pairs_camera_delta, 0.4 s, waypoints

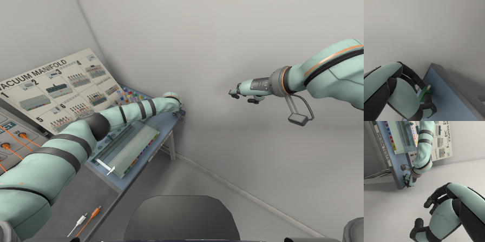R 199 -71 395, 22 19 96, -90 -34 27, 14, tips 14 21 91, 14 58 92, 6 36 62. L -34 -52 721, -27 47 84, -54 65 -54, 5, tips 15 -26 90, 15 -49 91, 5 -37 55. Base. Head 0 46. Camera 1390, 0 -62 -78

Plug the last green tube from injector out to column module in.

R: position x=+0 y=+0 z=+0 grip=-1 thumb thumb_x=+0 thumb_y=+0 thumb_z=+0 index index_x=+0 index_y=+0 index_z=+0 middle middle_x=+0 middle_y=+0 middle_z=-1 | L: position x=+0 y=-11 z=-14 rotation rx=-0.1 ry=+0.0 rz=+0.0 grip=-5 thumb thumb_x=+0 thumb_y=-3 thumb_z=-1 index index_x=+0 index_y=+3 index_z=-1 middle middle_x=+0 middle_y=+0 middle_z=+0 | base forward=+0 left=+0 turn_left=+0.0
